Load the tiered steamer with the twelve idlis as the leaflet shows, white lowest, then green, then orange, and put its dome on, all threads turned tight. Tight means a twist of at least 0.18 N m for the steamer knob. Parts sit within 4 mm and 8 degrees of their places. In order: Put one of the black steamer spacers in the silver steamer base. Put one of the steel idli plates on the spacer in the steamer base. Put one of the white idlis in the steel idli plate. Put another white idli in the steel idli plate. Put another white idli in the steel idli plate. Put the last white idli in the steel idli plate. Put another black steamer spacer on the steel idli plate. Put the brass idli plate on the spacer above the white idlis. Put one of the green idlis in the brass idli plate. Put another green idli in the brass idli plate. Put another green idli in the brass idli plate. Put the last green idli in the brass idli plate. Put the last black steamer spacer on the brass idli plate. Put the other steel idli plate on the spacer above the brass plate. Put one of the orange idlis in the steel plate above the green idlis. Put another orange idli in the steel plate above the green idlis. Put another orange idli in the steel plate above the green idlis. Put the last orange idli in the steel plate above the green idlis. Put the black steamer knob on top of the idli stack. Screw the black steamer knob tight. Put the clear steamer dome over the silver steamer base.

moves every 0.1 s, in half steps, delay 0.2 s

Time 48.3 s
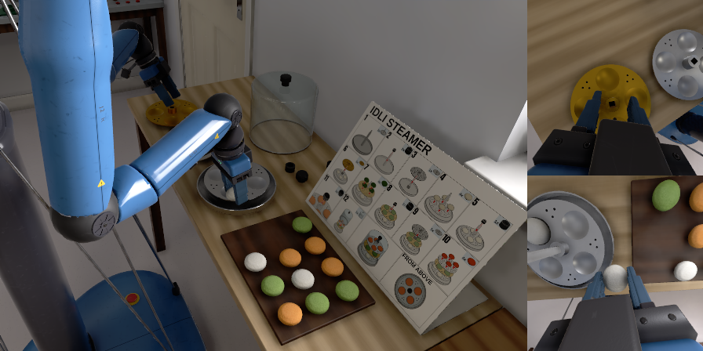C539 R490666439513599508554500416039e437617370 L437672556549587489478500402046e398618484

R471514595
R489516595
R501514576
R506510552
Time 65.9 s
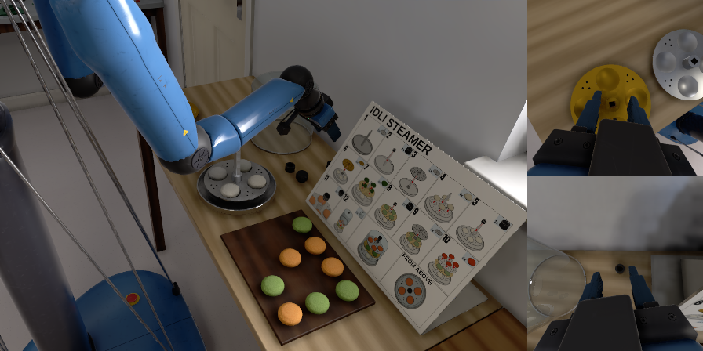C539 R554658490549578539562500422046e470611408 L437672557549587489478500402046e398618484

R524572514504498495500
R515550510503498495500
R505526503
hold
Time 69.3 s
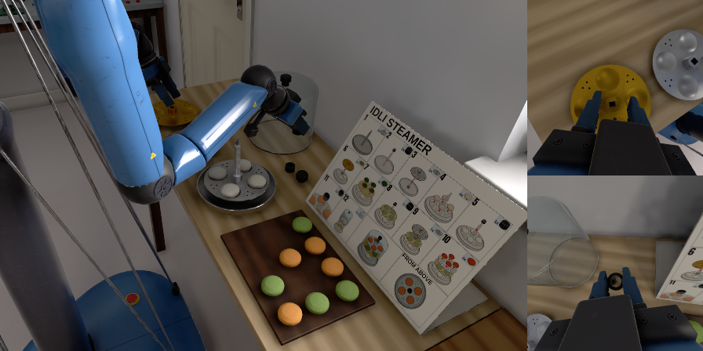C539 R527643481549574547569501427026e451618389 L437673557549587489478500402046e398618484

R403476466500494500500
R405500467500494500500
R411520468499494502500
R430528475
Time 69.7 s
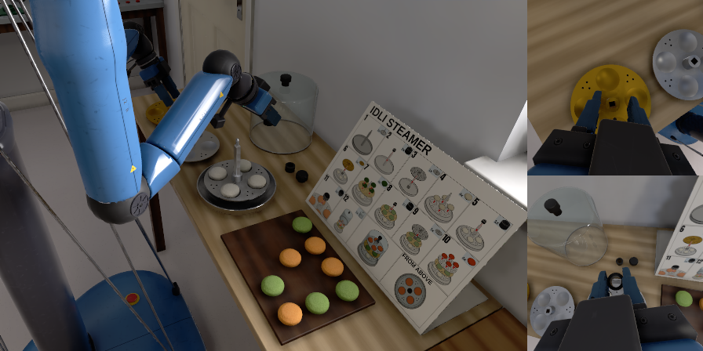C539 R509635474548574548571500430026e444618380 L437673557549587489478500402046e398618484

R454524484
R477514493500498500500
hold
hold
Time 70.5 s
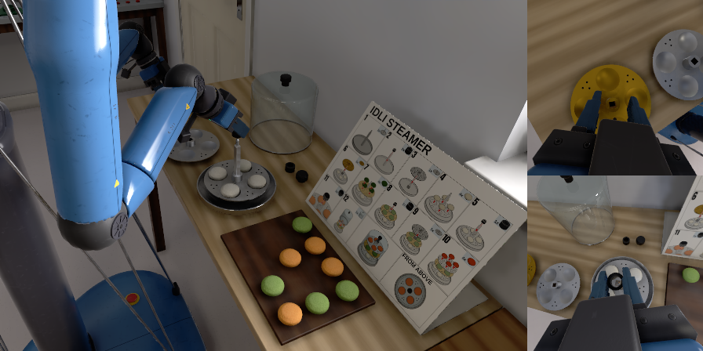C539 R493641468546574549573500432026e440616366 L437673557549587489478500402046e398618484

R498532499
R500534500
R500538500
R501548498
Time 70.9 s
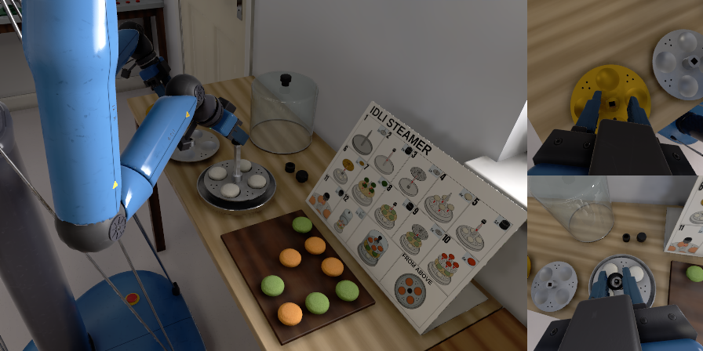C539 R493647468546574549573500432026e440616364 L437672557549587489478500402046e398618484

R500558500 L500502500
R500564500 L500518500
R498564499 L500534500
R500554500 L499536502
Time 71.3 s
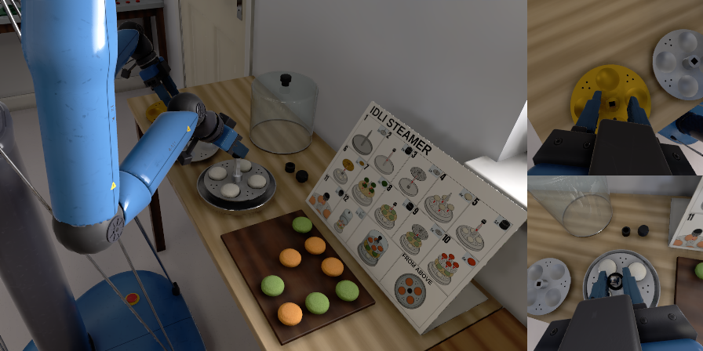C539 R493659468546574549573500432026e439616364 L437673557549587489478500402046e398618484

R500542500 L499530502
R500522500 L500518500
R498506499 L500506500
hold
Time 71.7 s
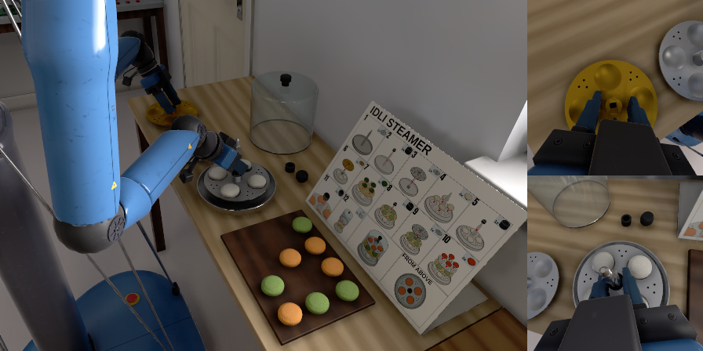C539 R493670468546574549573500432026e440616364 L437681557549586489478500402046e398618485

R500500500500500500516 L500498500499500502472
R500500500
L500500500
hold
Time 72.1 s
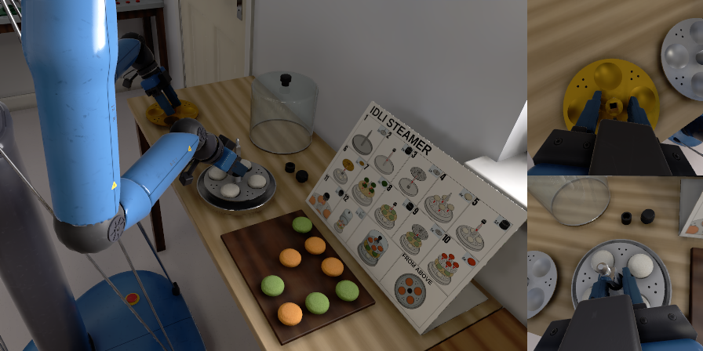C539 R493670468546574549573500432026e440616364 L437681557548587489478500402046e398618485

hold
hold
hold
hold
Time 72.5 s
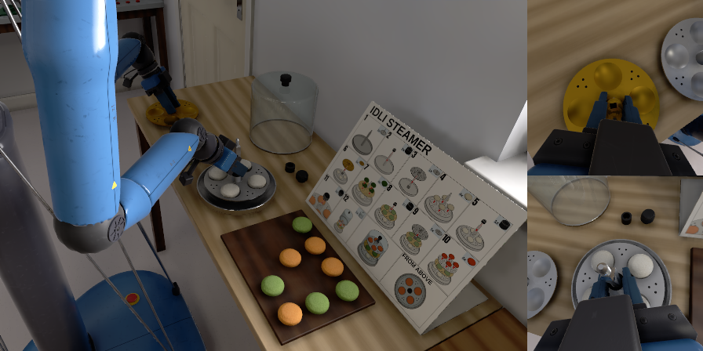C539 R493670468546574549573500432026e440616364 L437681557548587489478500402027e398618485

hold
hold
R487482485 L504476497
R474466467499500502518 L508450493
R481464444496496505500 L523430480501498498500
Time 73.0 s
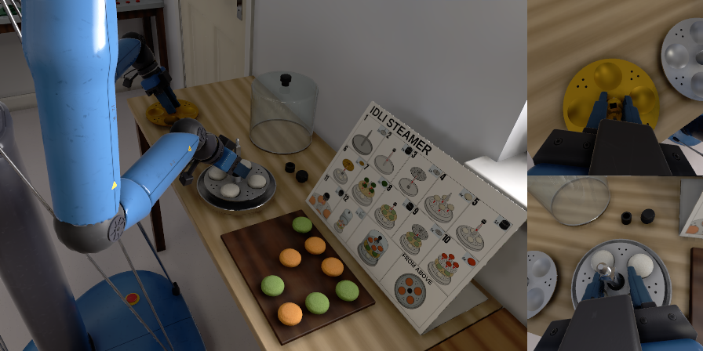C539 R493670468546574549573500432042e440616364 L437681557548587489478500402027e398618485

R498472426491494509500 L539424466501494498500
R526492419484492514500 L548428457500492500500
R550512424480488517500 L551432454500492500500
R568520433478486518500 L556434454499494497500
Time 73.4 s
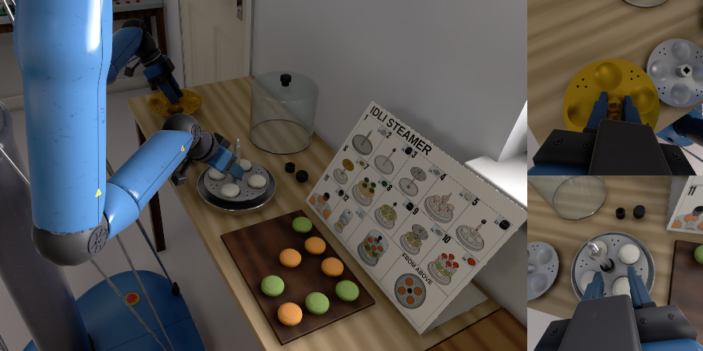C539 R490663454540579546575500434050e431612355 L444666551548587491481500402027e397618478

R578522436475486519500 L559434453499494497500
R586524442472486520500 L560434451498492499500
R592522449473488518500 L559432449498492499500
R595520455472488517500 L559430447501492498500
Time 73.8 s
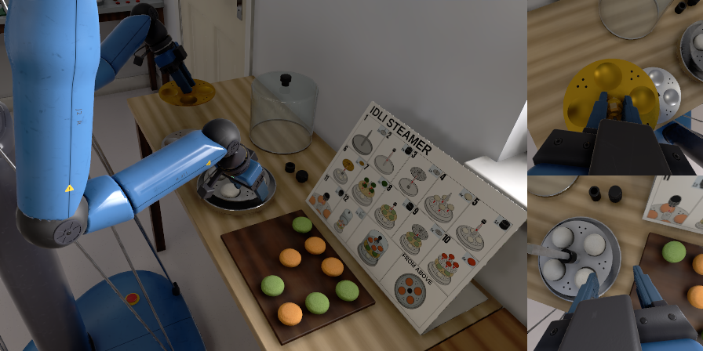C539 R506667439524591535582501443060e430616372 L456651541549587494487500401027e394618474

R594520462472488515500 L560432445501492498500
R580514472476490513500 L558440441498490499500
R558508482482492509500 L557446434498490499500
R531504491489496504500 L552458425499490497500
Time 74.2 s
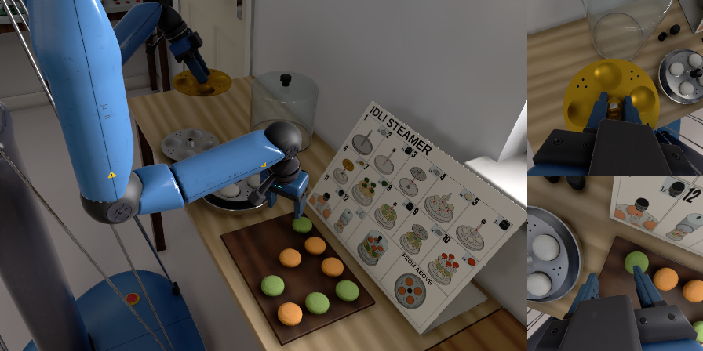C539 R526672431510598519587501451060e451618385 L469637529549587497494501400027e393618475

L548470416499490497500
L540482408500490500500
L536494404500492500500
L531508404498492499500
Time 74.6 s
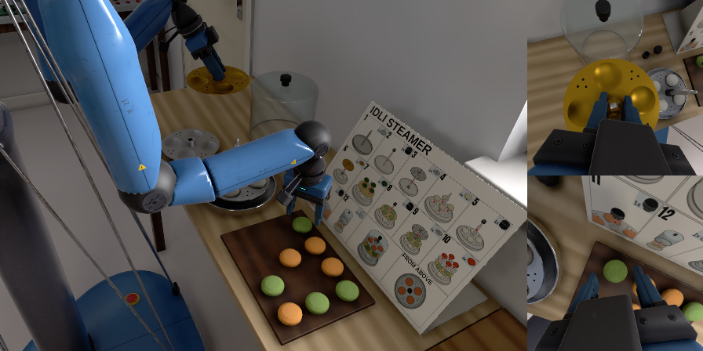C539 R532673429506599512588500453060e455618388 L481629513550587501502500400027e392618476

L529518405498490499500
L524524405500490500500
L521526403500492500500
L520526405498492499500
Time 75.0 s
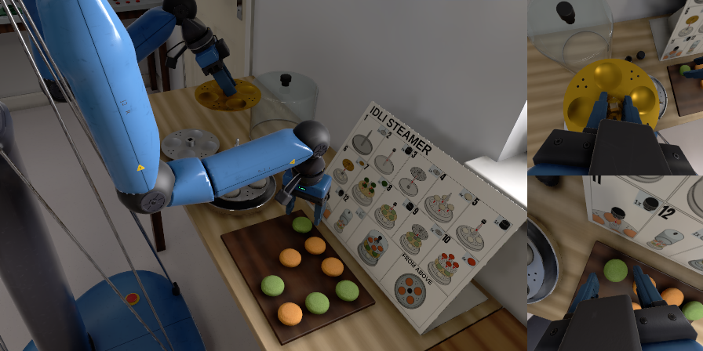C539 R532673429507599512588500453060e455618388 L488631492549587505510500401027e389618478

L518526409498492499500
L516520426500494500500
L512514448500496500500
L507508472
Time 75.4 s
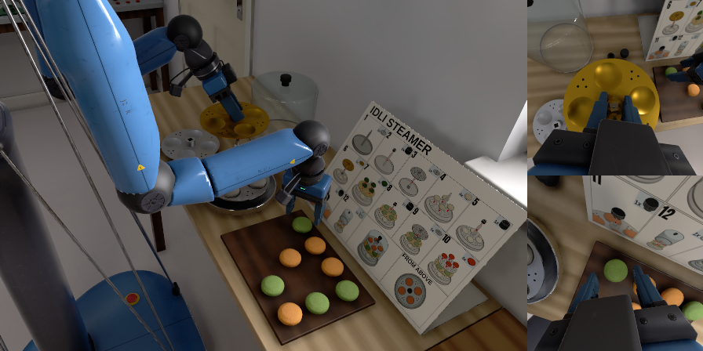C539 R531673429507599512588500453060e455618388 L492637472549587509517500401027e392618480

hold
hold
L498498499
hold
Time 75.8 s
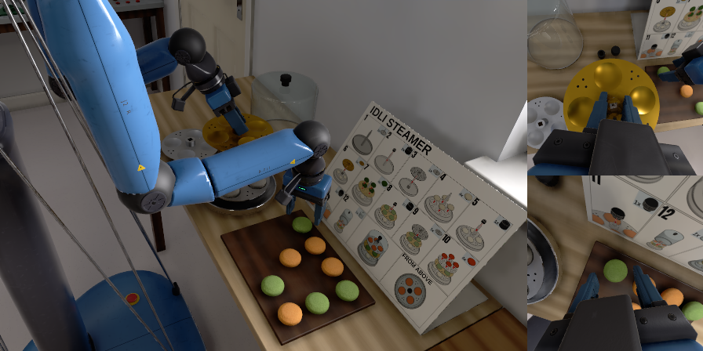C539 R532673429507599512588500453060e455618388 L494638466549587509518500402027e394618480

L500504500
L498516499
L498528499
L498534499
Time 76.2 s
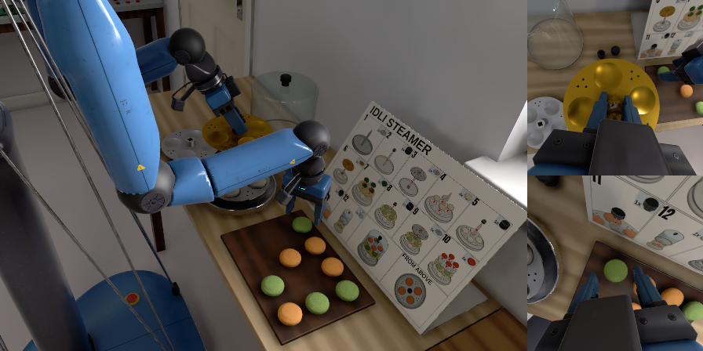C539 R532673429507599512588500453060e455618388 L494639466549587509518500402027e393618480

L498536499
L498536499
R500506500 L498540499
R500524500 L498554499
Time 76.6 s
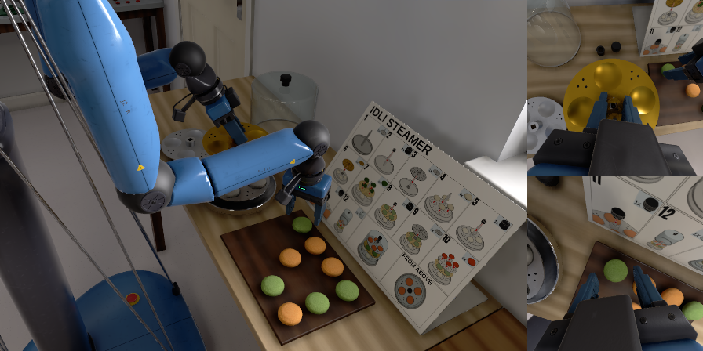C539 R531673429507599512588500453060e455618388 L494646466549587509518500402027e391618481

R500536500 L500560500
R500536500 L500554500
R500528500 L498540499
R498514499 L498518499
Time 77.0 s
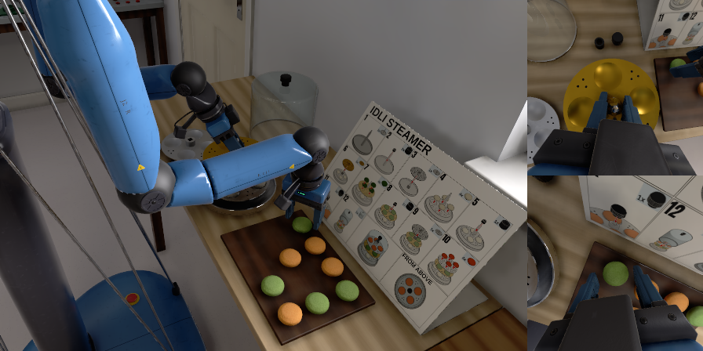C539 R532679429506599512588500453060e456618388 L494659466549587509518500402027e388618482

hold
hold
R500498500500498500479 L500500500500498500515
hold
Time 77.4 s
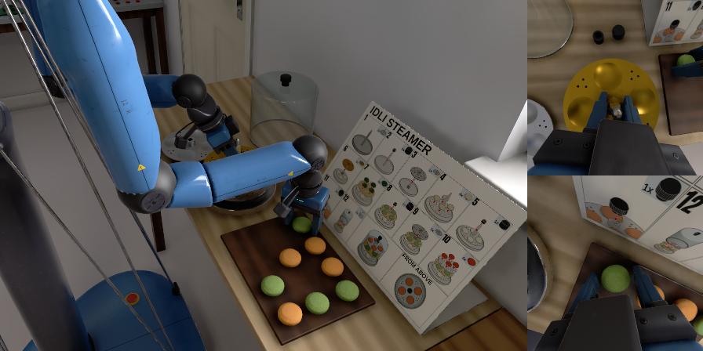C539 R531681429507599512588500453060e455618388 L493663466549587509518500402027e388618482

L500498500500500500500
hold
hold
R500500500
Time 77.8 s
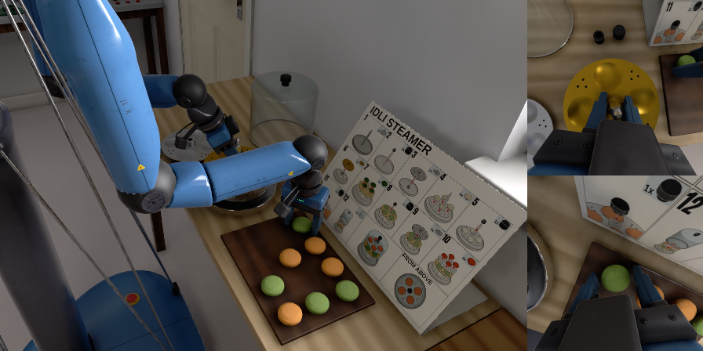C539 R531681429506599512589500454060e456618388 L494663466549587509519500402035e388618482

hold
hold
hold
hold
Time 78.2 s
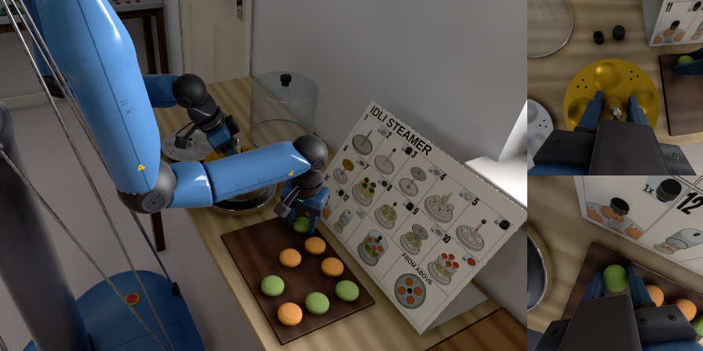C539 R531681429507599512589500454040e456618388 L494663466549587509518500402042e388618482

R499476502 L494480499
R497452510500498500500 L485460499500500500504
R494440535500492500500 L459454502
R488438561500486500500 L433462510500498500500
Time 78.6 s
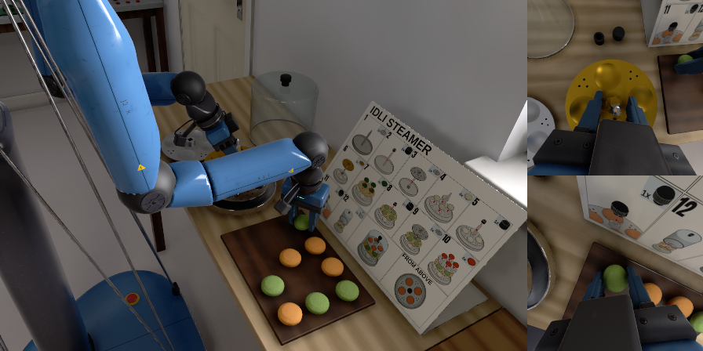C539 R531678430507599512589500454040e455618388 L493660466549587509518500402042e388618482

R485442577500480500500 L434480539500492500500
R483448585500478500500 L444500568500488500500
R486448587502478501500 L452514584500486500500
R486450587501478503500 L456522585500484500500
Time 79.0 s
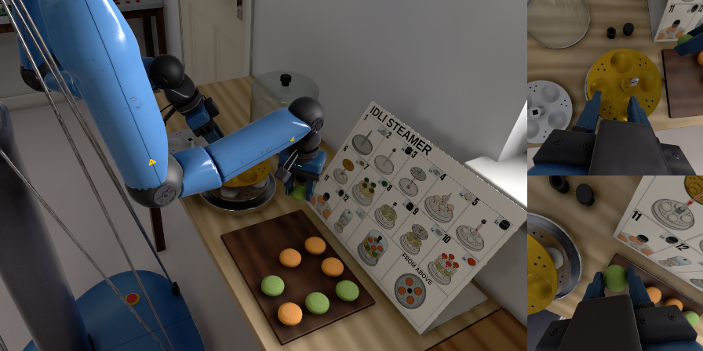C539 R528665443506599513594499465039e458617391 L480654472549587511522500402046e377616485

R483452585499478502500 L457528584500484500500
R478452585500478500500 L458534582502486501500
R468456584502476501500 L459540580502486501500
R452464579502472501500 L460542578500486500500
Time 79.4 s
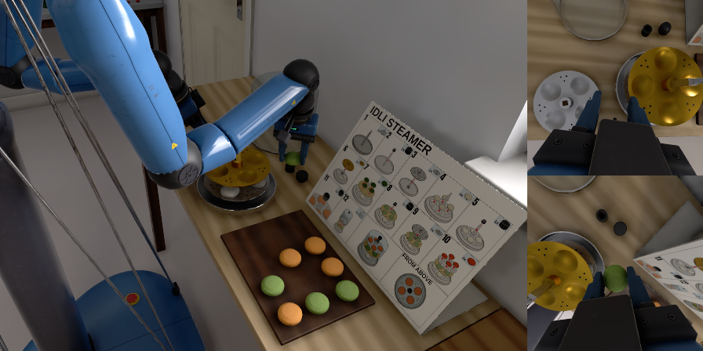C539 R525654462503599513598500481039e465615400 L470659490547587516533500406046e364612480

R434482566500468500500 L461544575501486498500
R418500549500468500500 L465542567503488499500
R411518528502470501500 L472534553502490501500
R407532508502472501500 L481522535
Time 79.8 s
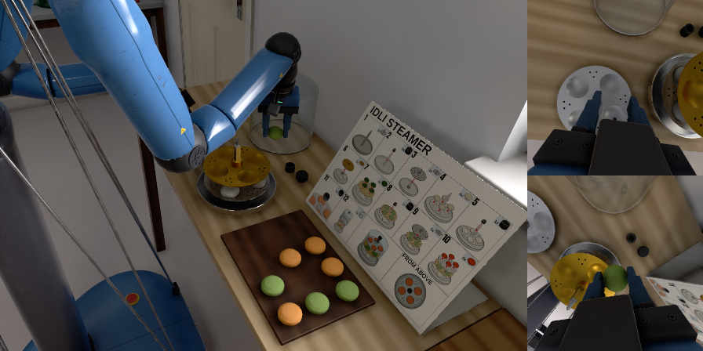C539 R510649479499599513600500506039e465613409 L460670508545587521543500410046e361609463

R411538496502476501500 L489510517
R418540491500480500500 L497502505500498500500
R436532491500484500500
R457522492500488500500
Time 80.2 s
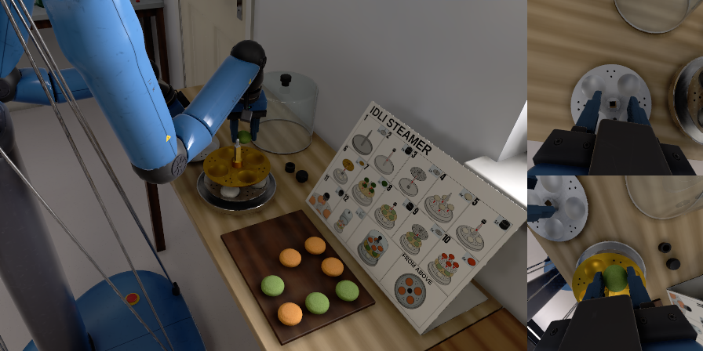C539 R492655479497599514597500523039e458615404 L457673513544587522545500411046e364609459

R479510497
R494504499
R500500500501500503500 L500500500
hold
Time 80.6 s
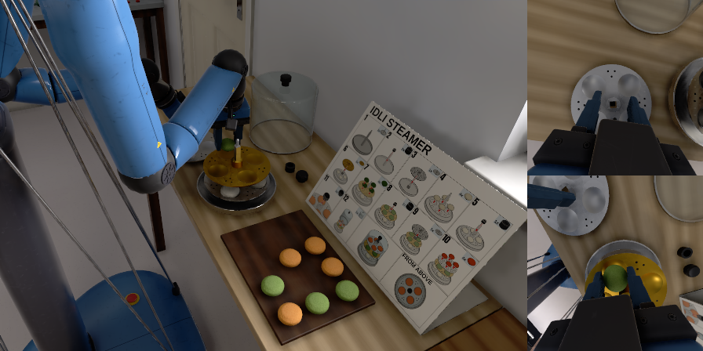C539 R484660478497599513596499529039e453617399 L458673513544587523546500411046e364609459

hold
R498510499
R498522499
R498524499
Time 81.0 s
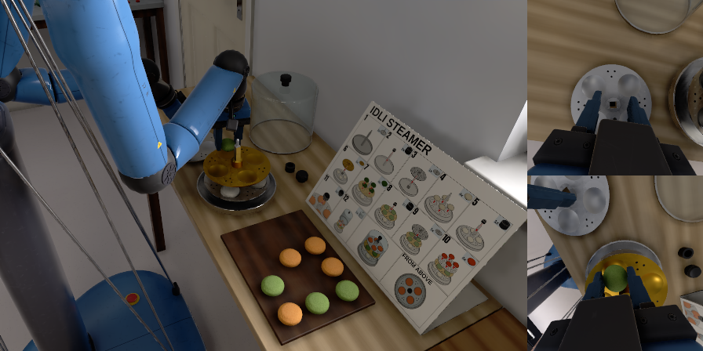C539 R484660478496599514596500529039e454617399 L458673513544587523546500411046e364609459

R500518500500500500517
R500510500
hold
R500500500
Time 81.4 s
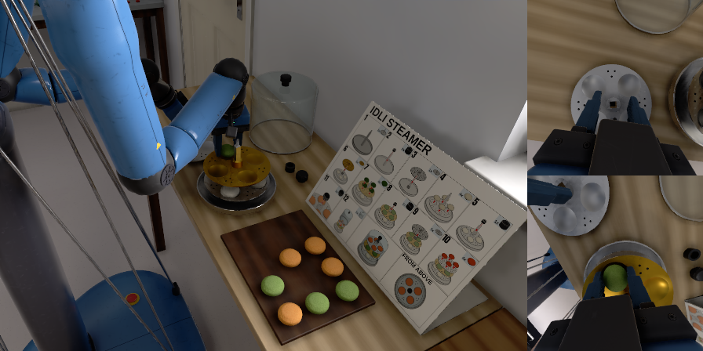C539 R484665478495599513596500529039e453617398 L458673513544587523546500411046e364609459

hold
hold
R501496498
R502476496
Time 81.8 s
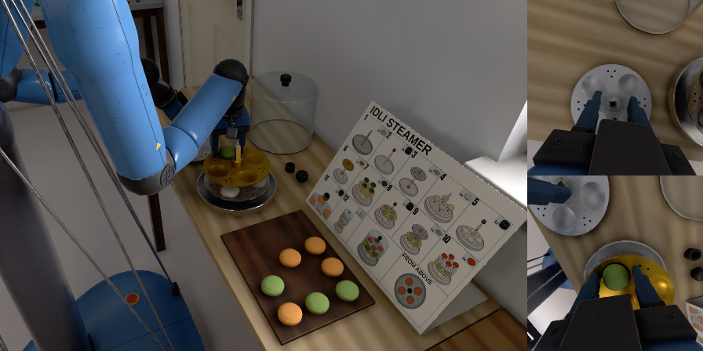C539 R484665478495599513596500529056e453617398 L457673513544587523546500411046e364609459

R505456489501502498503
R518452462499510497500
R532458431499516497500
R540468413499518497500
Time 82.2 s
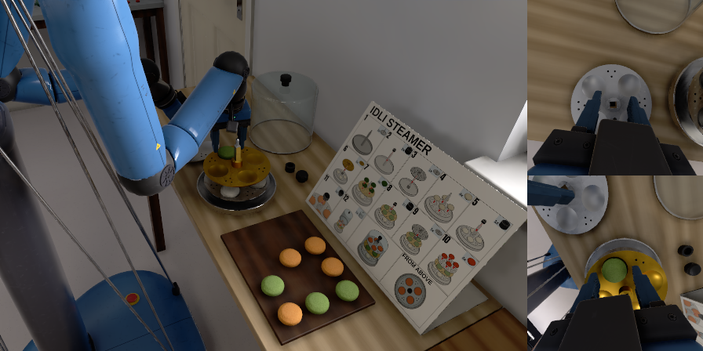C539 R485658476497599514596499528056e453617398 L458673513544587523546500411046e364609459

R543476408498520499500
R544486406498520499500
R544494406496520498500
R544504406496520498500
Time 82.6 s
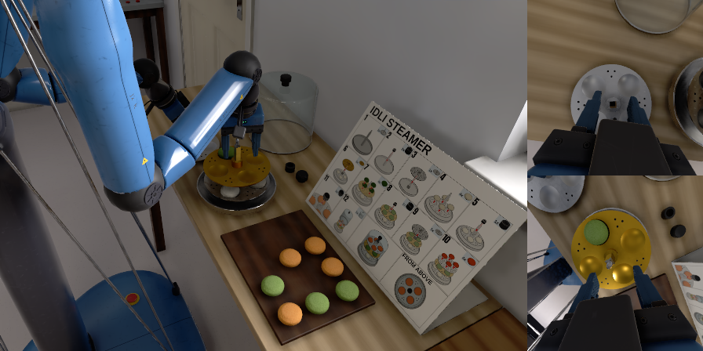C539 R496651454500599514599498512059e449618387 L458673513544587523546500411046e364609459

R544512406496522500500
R544518406494522499500
R544522406494520499500
R542528405494520499500
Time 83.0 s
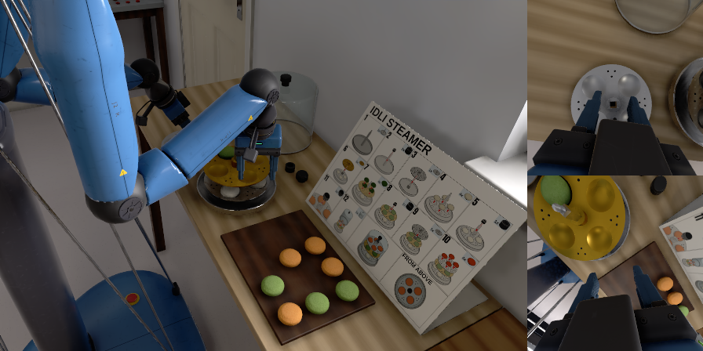C539 R504653437502599512600498498059e445618382 L457673513544587523546500411046e364609459

R541530407493520501500
R540532408495520502500
R542532409495520502500
R543532408495520502500
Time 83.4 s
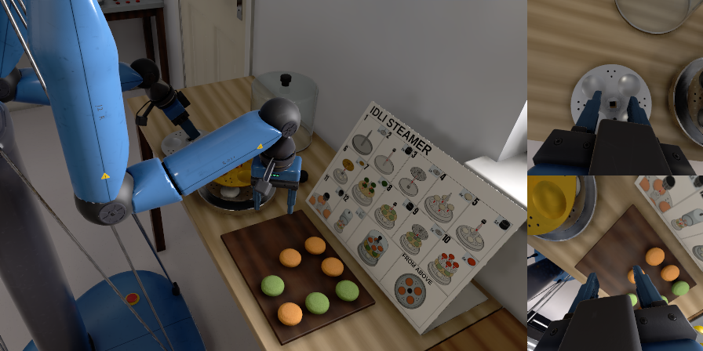C539 R514659417503600508599499484059e441618381 L457673513544587523546500411046e364609459

R543532408495520502500
R541532407493520501500
R540532408493520501500
R539532410495520502500
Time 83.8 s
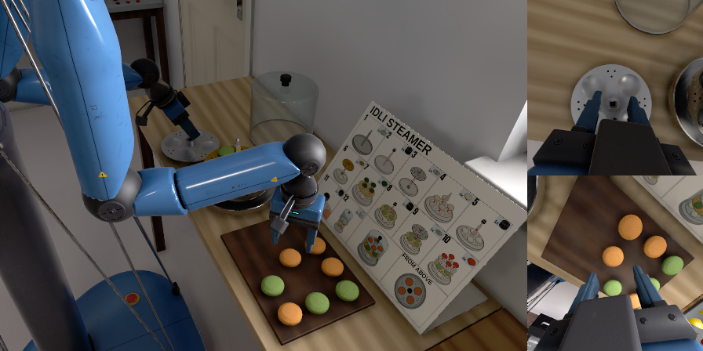C539 R524666394502600504595500467059e445618383 L457673513544587523546500411046e364609459

R539528416495518502500
R531522433496514503500
R521516452497510501500
R510510476
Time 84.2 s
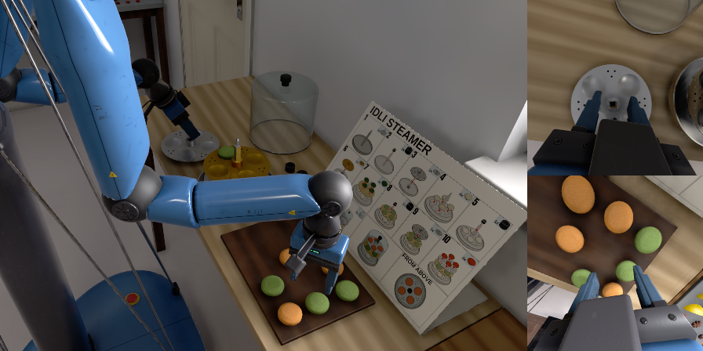C539 R533672377500600501589501455059e453618383 L458673513544587523546500411046e364609459

R504502493498502499500
hold
hold
R501518503
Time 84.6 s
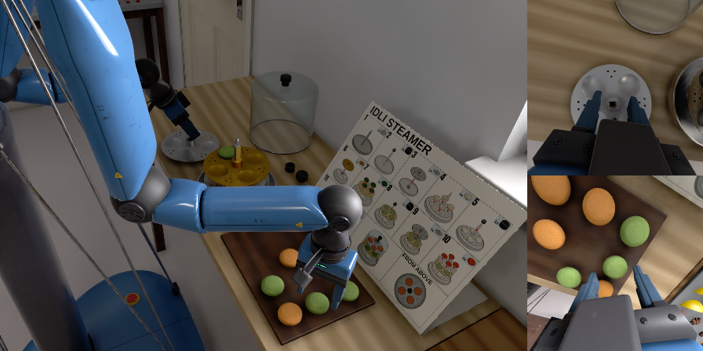C539 R534673374500600501588500453059e454618382 L457673513544587523546500411046e364609459

R501536503
R501538503
R501532503498500499500
R501518503
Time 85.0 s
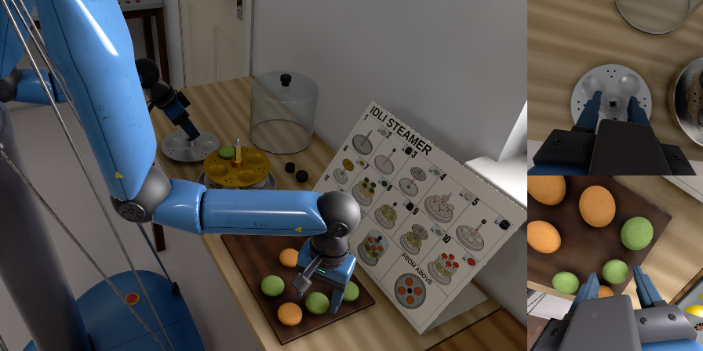C539 R534679375500600500588500453059e455618382 L458673513544587523546500411046e364609459

hold
R500500500
R500500500500500500479
hold
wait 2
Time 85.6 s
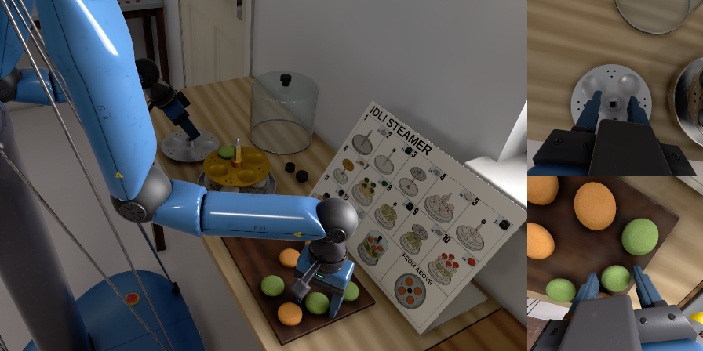C539 R534682375500600500588499453059e455618383 L457673513544587523546500411046e364609459

hold
hold
R500496500
R500476504
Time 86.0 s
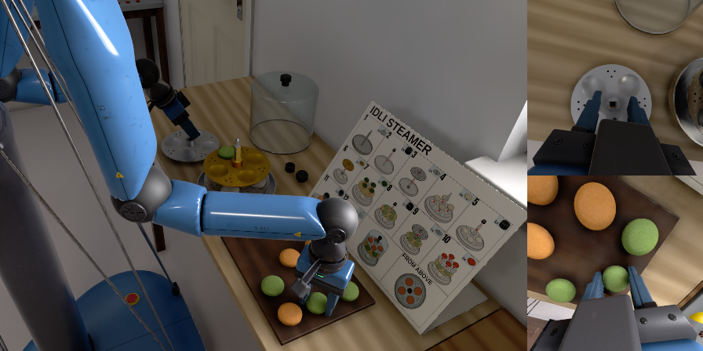C539 R534682375500600500588500453041e455618383 L458673513544587523546500411046e364609459

R499454515
R498450546
R495458578
R494468595
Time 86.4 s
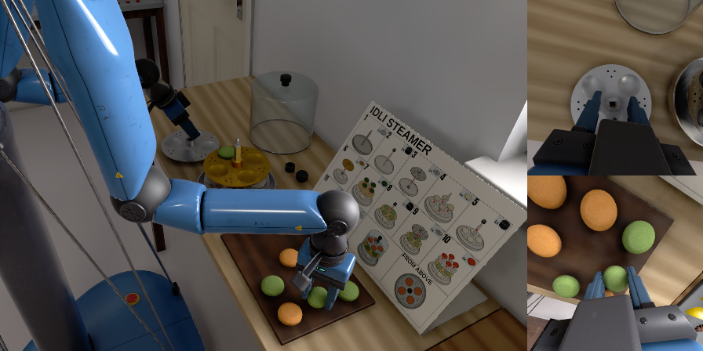C539 R534675378501600499588499453039e454618383 L458673513544587523546500411046e364609459

R494476599
R495478602
R494478604502500501500
R494478604
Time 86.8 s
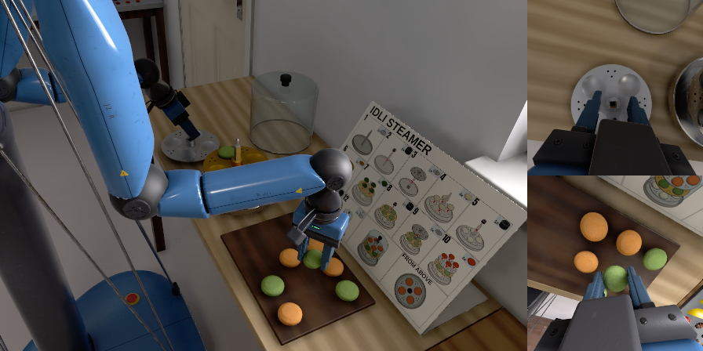C539 R533669396501600499588499453039e454618384 L457673513544587523546500411046e364609459

R495478602
R494478604
R489480604
R481482602
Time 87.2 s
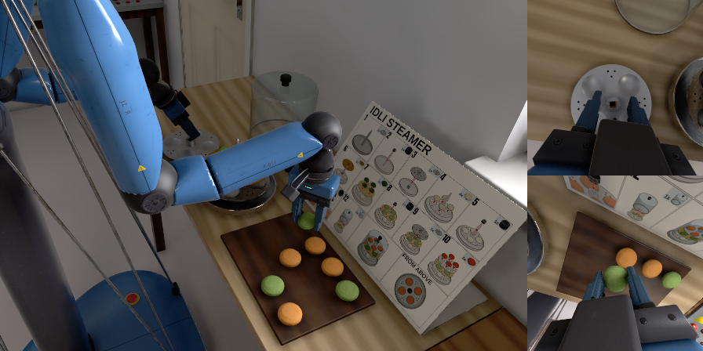C539 R531664421500600499588499453039e459617390 L458673513544587523546500411046e364609459

R473486600
R465488599
R458490595
R447494590
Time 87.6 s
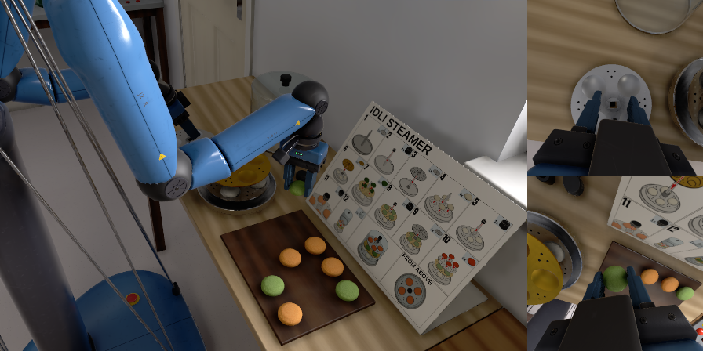C539 R527660440500600499588499453039e462616395 L458673513544587523546500411046e364609459

R441498585
R435502577
R434502570
R447502554
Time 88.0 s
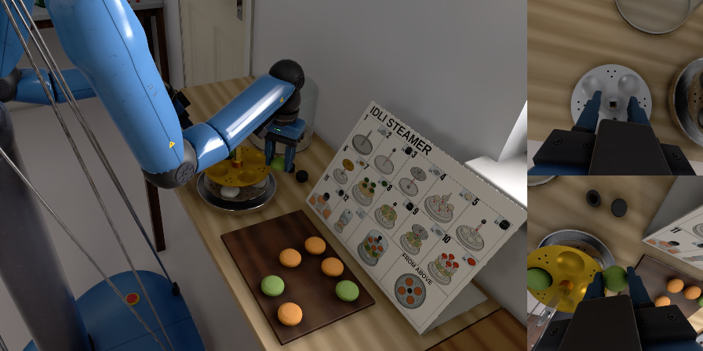C539 R515659460500600499588499453039e463615402 L458673513544587523546500411046e364609459

R462502537502500501500
R480502517
R496502505
R500500500
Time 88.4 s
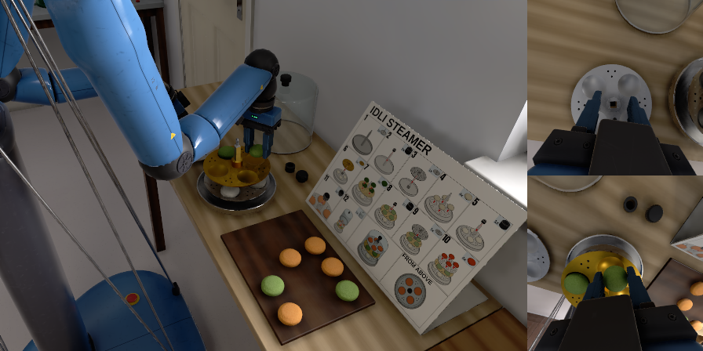C539 R503660472500600500588499453039e460614406 L457673513544587523546500411046e364609459

hold
R500502500
R500512500
R500520500
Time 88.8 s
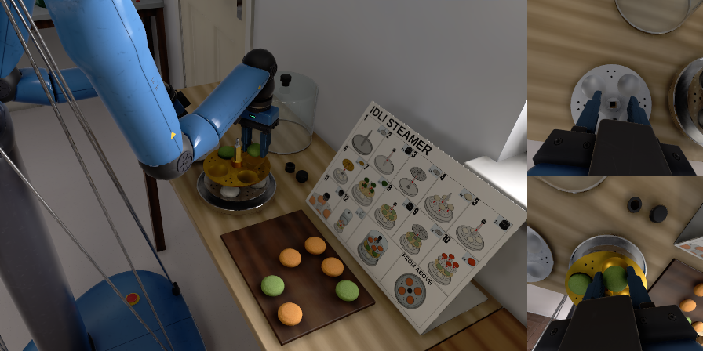C539 R503660473500600500588500453039e460614406 L458673513544587523546500411046e364609459

R500522500
R500520500500500500517
R499512497
hold
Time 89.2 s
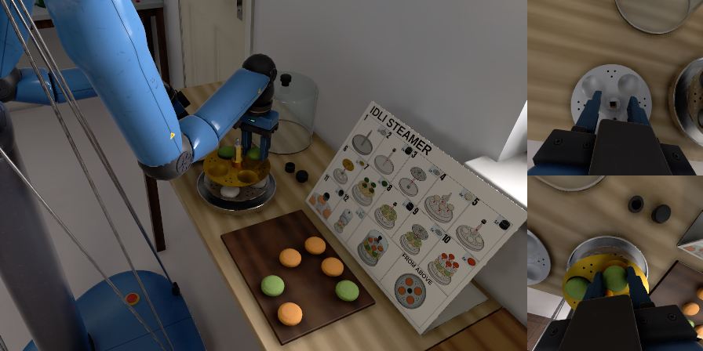C539 R503664473500600500588500453039e460614405 L457673513544587523546500411046e364609459

R500500500
hold
hold
R500496500
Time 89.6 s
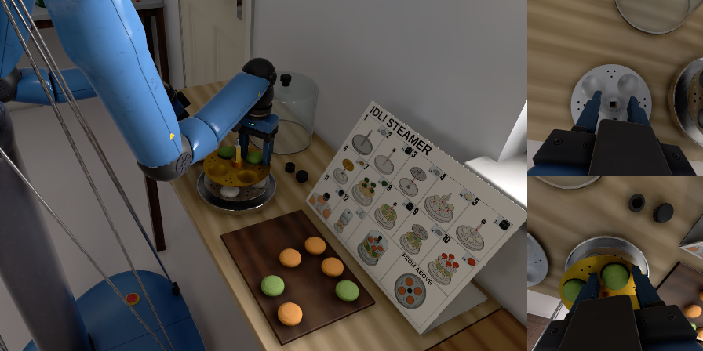C539 R503665473500600500588500453056e460614405 L457673513544587523546500411046e364609459

R502476496
R509456491500500500503
R532460467503500499500
R553476441
